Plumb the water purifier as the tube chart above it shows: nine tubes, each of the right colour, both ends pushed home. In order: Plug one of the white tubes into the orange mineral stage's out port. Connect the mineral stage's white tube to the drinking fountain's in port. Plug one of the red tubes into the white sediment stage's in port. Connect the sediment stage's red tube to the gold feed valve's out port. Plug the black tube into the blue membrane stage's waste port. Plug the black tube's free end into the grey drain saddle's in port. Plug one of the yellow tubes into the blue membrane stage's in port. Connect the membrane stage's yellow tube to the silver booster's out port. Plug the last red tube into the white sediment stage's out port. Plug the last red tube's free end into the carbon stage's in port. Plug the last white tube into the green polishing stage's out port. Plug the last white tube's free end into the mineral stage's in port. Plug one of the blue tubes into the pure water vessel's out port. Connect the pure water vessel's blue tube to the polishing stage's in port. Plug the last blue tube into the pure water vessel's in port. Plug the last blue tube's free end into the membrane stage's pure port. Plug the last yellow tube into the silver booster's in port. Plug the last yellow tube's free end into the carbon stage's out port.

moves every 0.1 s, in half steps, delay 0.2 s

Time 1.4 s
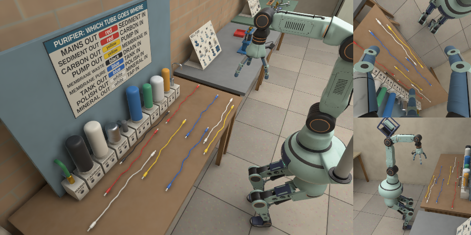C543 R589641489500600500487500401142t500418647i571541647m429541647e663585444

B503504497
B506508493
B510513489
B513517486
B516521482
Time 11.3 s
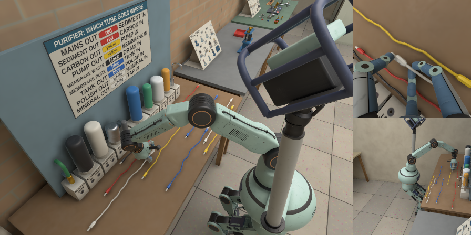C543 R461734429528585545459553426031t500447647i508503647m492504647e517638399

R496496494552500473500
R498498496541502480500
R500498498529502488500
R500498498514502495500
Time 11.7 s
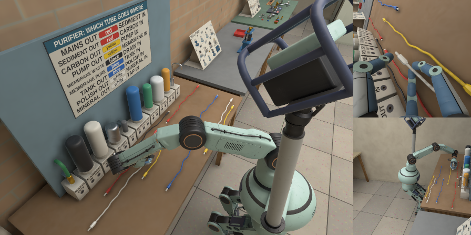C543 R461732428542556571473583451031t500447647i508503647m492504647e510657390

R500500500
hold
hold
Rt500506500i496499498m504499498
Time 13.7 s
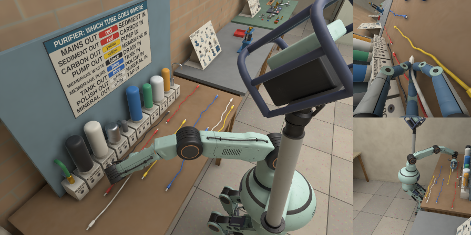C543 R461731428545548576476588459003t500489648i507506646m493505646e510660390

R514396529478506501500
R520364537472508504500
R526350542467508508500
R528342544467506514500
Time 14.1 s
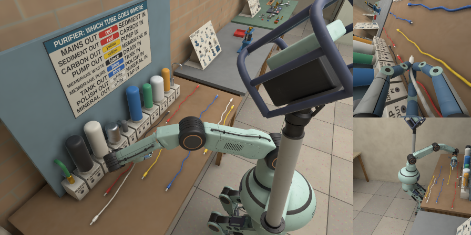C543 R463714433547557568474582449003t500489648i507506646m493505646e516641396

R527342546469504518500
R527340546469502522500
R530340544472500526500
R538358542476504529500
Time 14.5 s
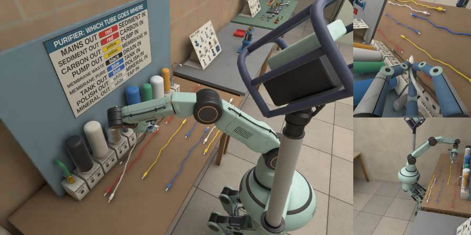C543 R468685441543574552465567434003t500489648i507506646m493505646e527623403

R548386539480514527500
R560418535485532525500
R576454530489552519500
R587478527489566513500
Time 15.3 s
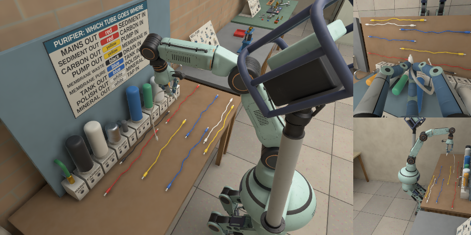C543 R494648455527595516417531454003t500489648i507506646m493506646e557598413

R597496525492586502500
R599496526492590500500
R599496526492592498500
R597496523492594496500
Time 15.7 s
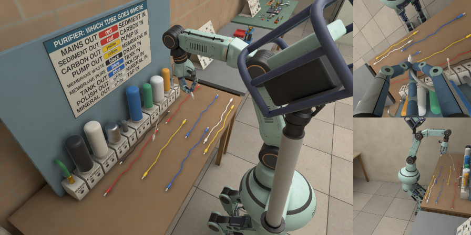C543 R514647460526596493404527510003t500489648i507506646m493506646e569593414

R595496523492594496500t500507497
R597496523490596493500
R599496524488600493500
R599498524486602493500
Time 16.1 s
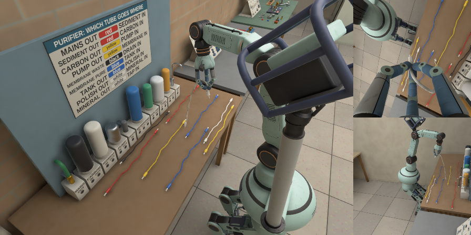C543 R536646465514595471435531569003t500489648i507506646m493506646e579589413

R599498524484604493500
R599498522482602493500
R595500519482598495500
R577510514492574498500
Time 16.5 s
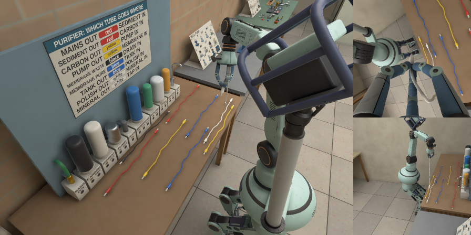C543 R559645470486590458511543589003t500489648i507506646m493506646e586588410

R557522511504546498500
R530536508518508495500
R506550506532472494500
R492558504539450490500
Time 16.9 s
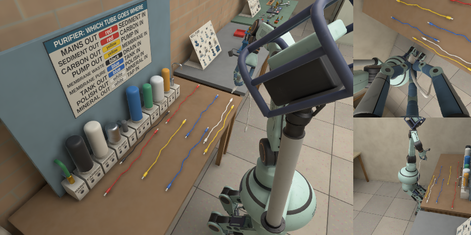C543 R574649473468589467551546573003t500489648i507506646m493506646e588587406

R488558501539442490500
R488558501537438490500
R490560503535434488500
R490560501531432488500
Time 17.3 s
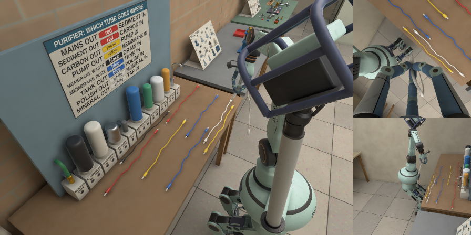C543 R573660474481596481526524594003t500489648i507506646m493506646e587586400

R488560501529430488500
R486558503529428488500
R485554509529426488500
R481544517529426488500
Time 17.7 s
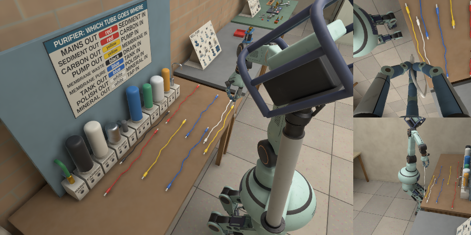C543 R571674476495600498477501597003t500489648i507506646m493506646e589585394

R475536523531424486500
R468528528531422486500
R466524534531420484500
R468524536529420482500
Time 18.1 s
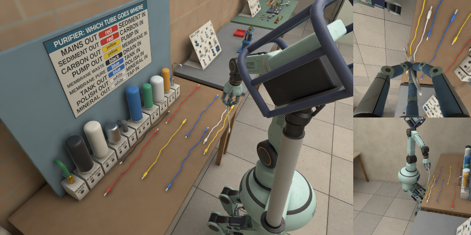C543 R566685480500598521423487562003t500489648i507506646m493506646e591585393

R468524536529420480500
R466524538529422478500
R468522538529426478500
R468522538527432479500
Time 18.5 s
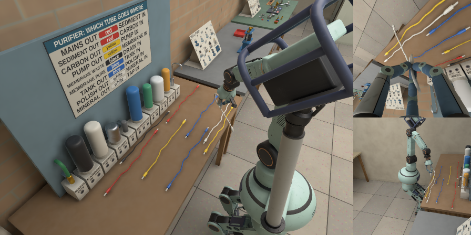C543 R560689488496592538401491511003t500490648i507506646m493506646e591585395

R470522538527440481500
R470524540527446483500
R470524540527454487500
R470524540527458491500
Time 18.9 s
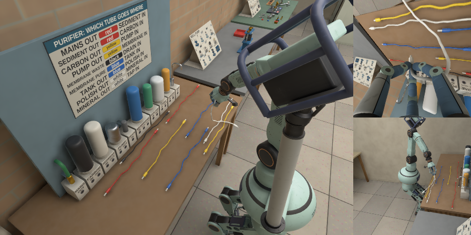C543 R551695498485583554411513456003t500490648i507506646m493506647e586586404

R470524538526460493500
R472524540526458493500
R472524542531454490500
R472524542533450488500
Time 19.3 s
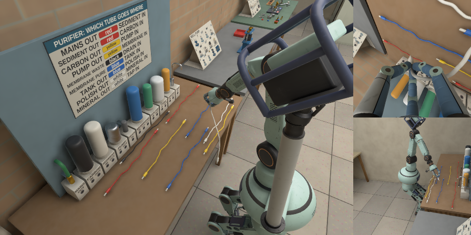C543 R544700506472573562432530433003t500490648i507505646m493506647e582589414

R473524545535448486500
R480518531529462488500
R493508516514484495500
hold
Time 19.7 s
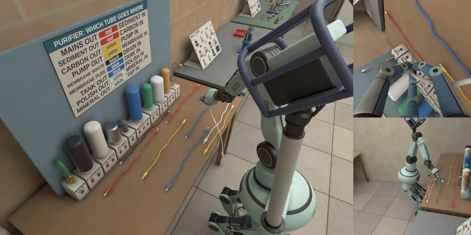C543 R537704514456563564460550423003t500490648i507505646m493506647e578593425

R502500500
hold
R493504510508490496500
R483514525527468489500
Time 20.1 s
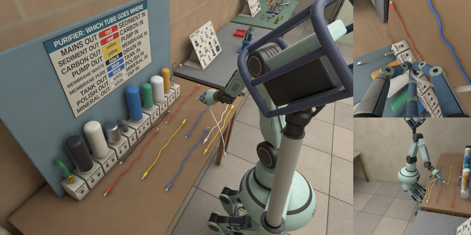C543 R536705516453560564467556424003t500490648i507505646m493506647e577595428

R474524539541454484500
R470526542545450485500
R470526542547452489500
R470526542551454491500
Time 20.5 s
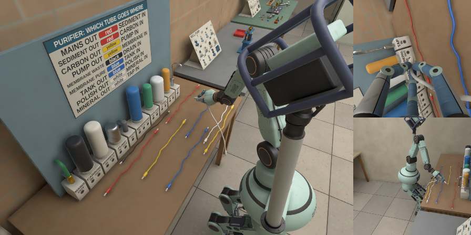C543 R533707521444553564487570430003t500490648i507505646m493506647e576599437

R470526542552458495500
R468528542552462499500
R466534540546468501500
R462540538536476502500
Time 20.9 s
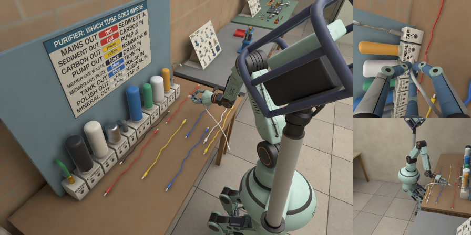C543 R524713531424533556514593465003t500490648i507506646m493506647e574617458

R460542534522486503500
R460546528510494503500
R465540520504498500500
R475528515
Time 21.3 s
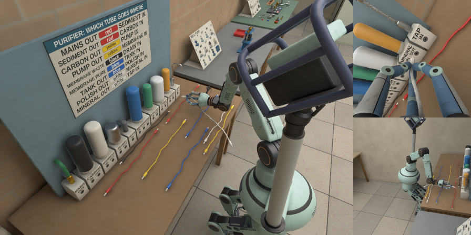C543 R516722538415520550517598490003t500490648i507506646m493506647e570633469

R485516509
R494508502
hold
hold
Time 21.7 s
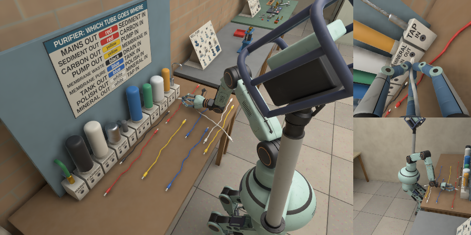C543 R511727541415519549517598491003t500490648i507506646m493506647e568637471

hold
R492502506502500506500
R481506509505500510500
R477508511507500512500
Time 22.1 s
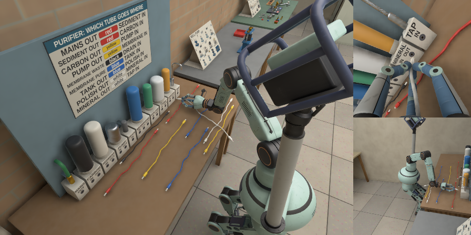C543 R511727541415519549517598491003t500490648i507506646m493506647e568637471

R479508509507500512500
R488506503
R494502500
hold
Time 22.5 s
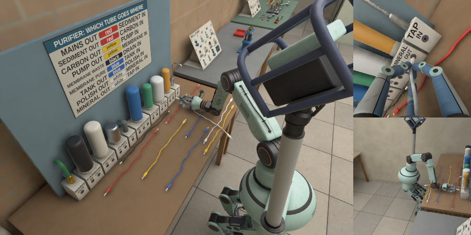C543 R506729543414510550509599495003t500490648i507506646m493506647e566644473

R500500500
hold
R500500502
R498500504
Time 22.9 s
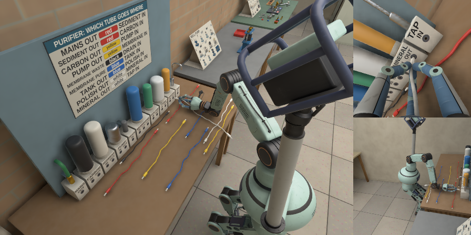C543 R506729543414509550508600496003t500490648i507506646m493506647e565645473

R492502506
R488502505
R490506505500500498500
R494508508498500496500
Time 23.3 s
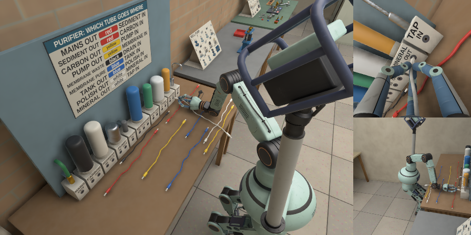C543 R504729544414509550508600495003t500490648i507506646m493506647e565646473

R487508511496500496500
R481506513
R477502513500500498500
R475500513t500506497
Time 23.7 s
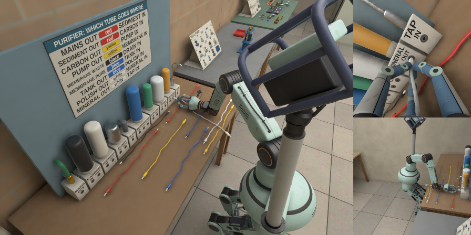C543 R503730545414512550510599494003t500490647i507506646m493506646e565646473

R473498513t500511494
R475500515t500515492i497495498m507492496
R477500511t500518489i495492496m509488493
Rt500520487i492488495m510485492
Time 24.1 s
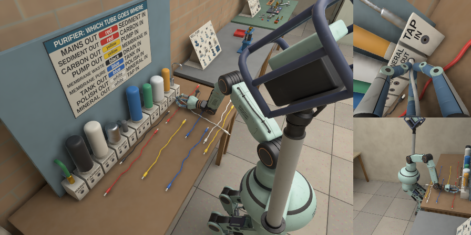C543 R500731547414512550510599494003t500492646i507507645m493507646e563648473

R484500507t500522486i492485495m509482492
R492502504t500523486i494484495m507480492
R498502500
R502500496t500506497i497495498m504494497
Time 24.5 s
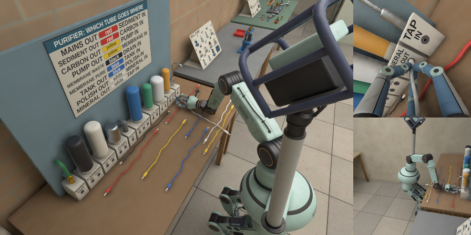C543 R501731547414512550511599494002t500491646i507506646m493507646e563647473

R500500498t500510495i497496498m505494497
Rt500508496m504495497
Rt500506497
Rm503496497
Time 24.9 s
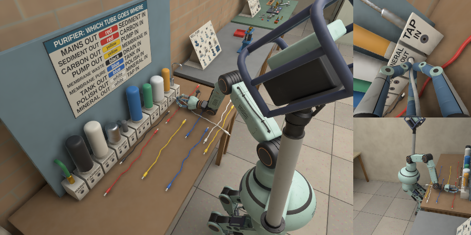C543 R501731546414512550511599494003t500491647i507506646m493506646e564647473

Rt500495500i508503501m492502501
R498498500t500490498i510504500m490503500
Rt500487500i510504501m490504501
Rt500484501m494503500
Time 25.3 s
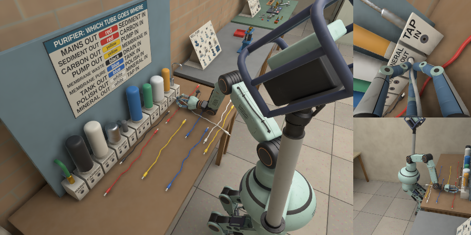C543 R501731546414512550511599494012t500486646i512508646m488507646e564647473

Rt500480502
Rt500480501i502501500
Rt500480500
Rt500484499
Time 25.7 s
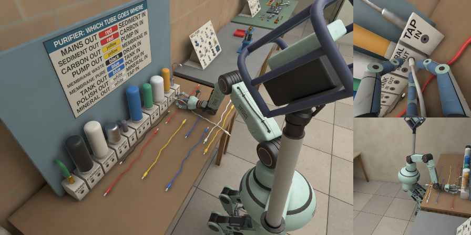C543 R501731546414512550511599494033t500466648i517510647m482510646e564647473

hold
Rt500496499
hold
hold
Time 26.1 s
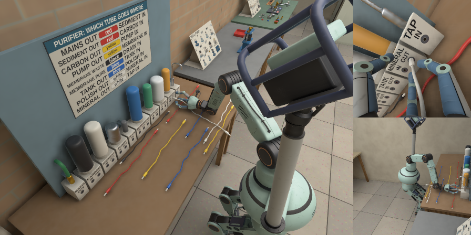C543 R501731546414512550511599494047t500448647i518511646m482510646e564647473

R506488496
R512474493498502500500
R519462489492504500500
R521456485482510499500
R519462487466520498500
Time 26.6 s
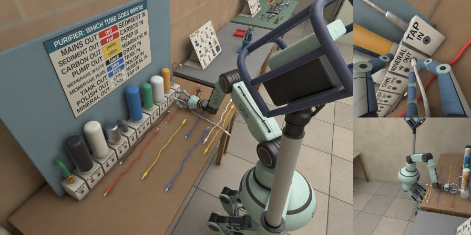C543 R503727545415513550510599493047t500448646i518511646m482510646e565641471

R513472489452528497500
R511482489446534499500
R511484491446538503500
R511484491446542507500
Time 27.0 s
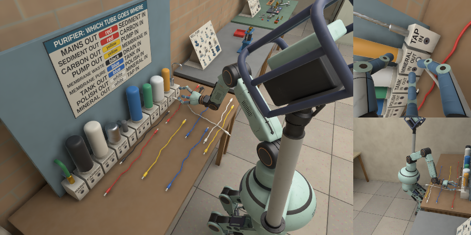C543 R507720543424529558508593464047t500448646i518511646m482510646e565625461

R509484490448546507500
R509484490449548509500
R509484490451548509500
R508484492458546506500
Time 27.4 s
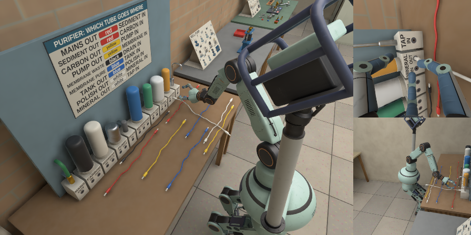C543 R510718541439547564489575434047t500448646i518511646m482510646e564617453

R508484492462546504500
R510486493464544502500
R508486494468540500500
R508488496470540500500
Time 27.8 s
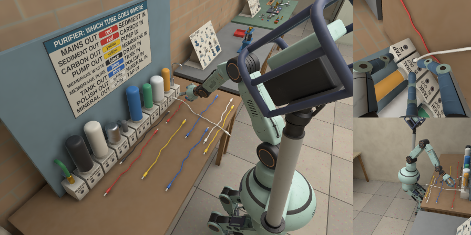C543 R512715539461567563455546423047t500448646i518511646m482510646e564609444

R506490496470540504500
R500498502470542506500
R494506506467548510500
R490512507467554514500
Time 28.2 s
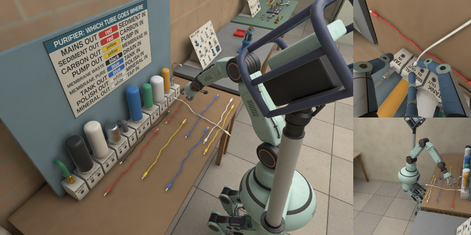C543 R514713538477580555432527432047t500448646i518511646m482510646e562609443

R487514509467558516500
R487514509467564516500
R489514509467566516500
R489514509469566514500
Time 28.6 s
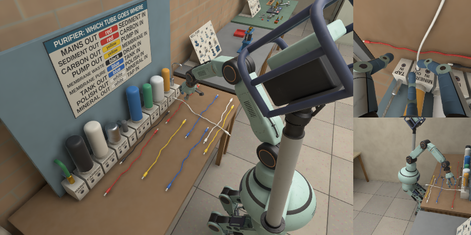C543 R513715539487589543410507457047t500448646i518511646m482510646e560614447

R491514510469564512500
R491516510467562510500
R491518510467560510500
R491522510471552508500
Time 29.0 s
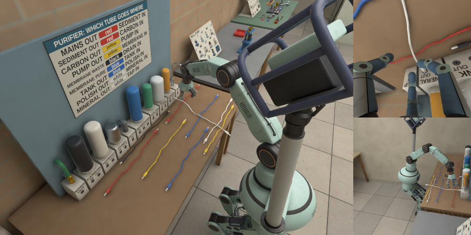C543 R511719540495597522401492512047t500448646i518511646m482510646e555628458

R494528508478540505500
R496542506486526503500
R496552506494512502500
R498546504
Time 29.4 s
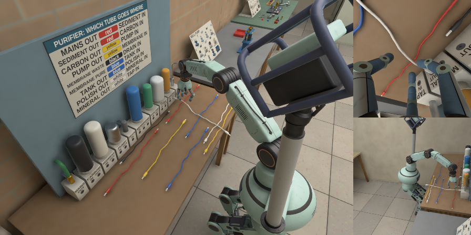C543 R509724542495600505412493548047t500448646i518511646m482510646e554642466

R498532502500500502500
R498516500
hold
hold
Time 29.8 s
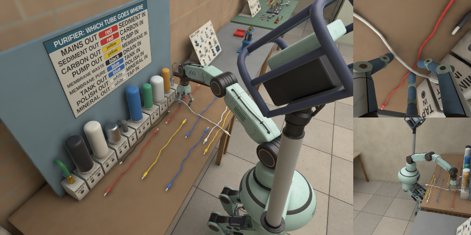C543 R508732542494600503414493550047t500448646i518511646m482510646e554646467

hold
Ri492495501m508495501
hold
Ri491495499m509495499
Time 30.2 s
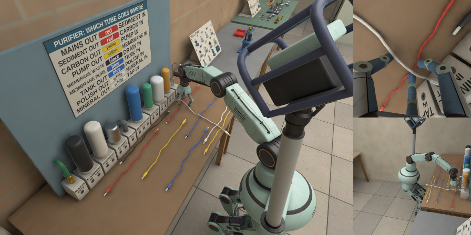C543 R508733542494600503414493550047t500448646i518511646m482510646e553646467

Ri492495498m508496498
Rm506497498
hold
hold
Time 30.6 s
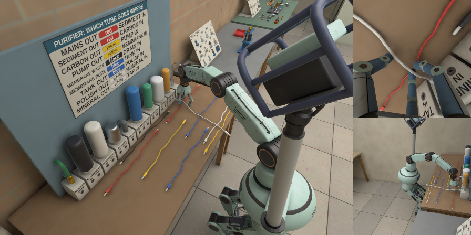C543 R508733542494600503414493550032t500448646i509505647m491505647e553646467

hold
hold
R512492497500496496500
R526482495498492494500
R545468490495488490500
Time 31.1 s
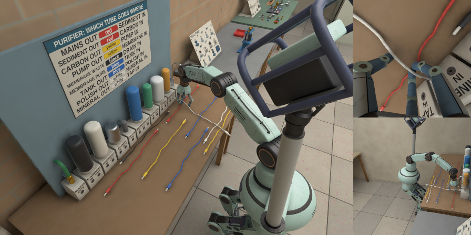C543 R509733542495600503413494549029t500448646i507503646m493504646e554645467

R561460485493484488500
R575462478493486486500
R588468473493490484500
R602478464493494484500
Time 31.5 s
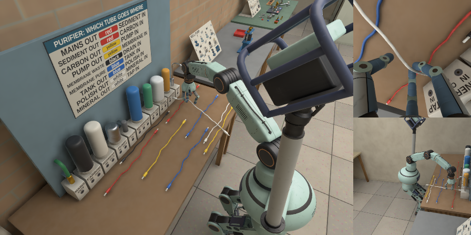C543 R522725539503600499409503540030t500448646i508505647m494504646e558636465

R613486454493496486500
R619490451493498486500
R619492453493500486500
R613496454493502484500
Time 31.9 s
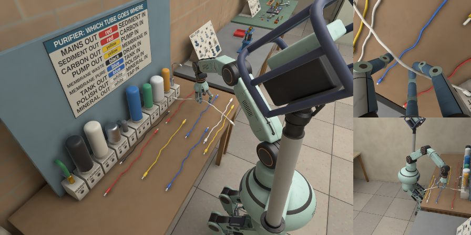C543 R543722531512599495408513537030t500448646i508505647m494504646e564625461

R607504456491502477500
R594512461488500469500
R588520465482500459500
R570522472479500451500
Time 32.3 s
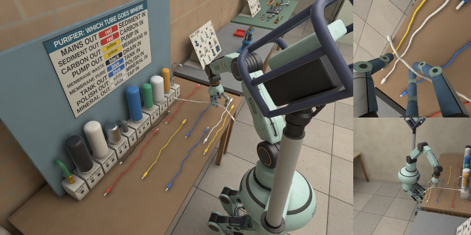C543 R570722520529595489412531536030t500448646i507505647m494505646e571615456

R553520481475498445500
R539520484473498438500
R529518488474500434500
R518514493481500443500
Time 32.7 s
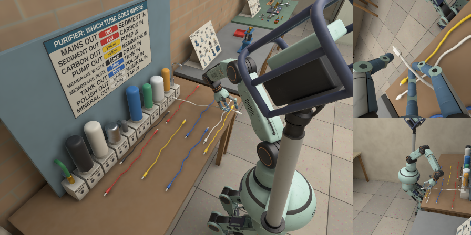C543 R583725515558577475428563528029t500448646i507504646m494504646e568623461

R512512495488500459500
R506506496493500478500
hold
hold
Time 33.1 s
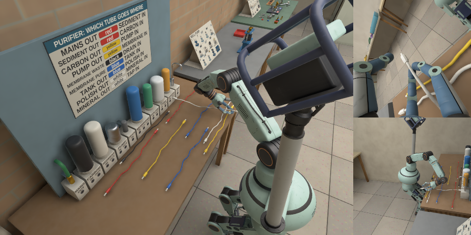C543 R587727513581548467455588518029t500448646i507503646m494504646e561641469

hold
hold
hold
R504500498
